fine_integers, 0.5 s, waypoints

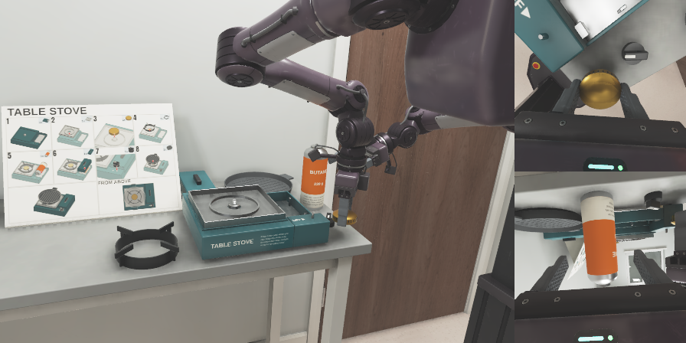R 523 -29 119, 0 93 -37, -100 0 0, 96. L 341 63 56, 1 0 -100, 76 -65 1, 56. Base. Camera -448 586 476, 89 -33 -33, -34 -94 4
52327,-2861,11893,-14821,14898,10017,9600,34073,6263,5554,28458,13193,104,5574,0,0,0

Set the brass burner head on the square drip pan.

52311,-2827,11916,-14835,14902,9999,9600,36641,13039,13464,25859,17751,17,4588,-12,13,0
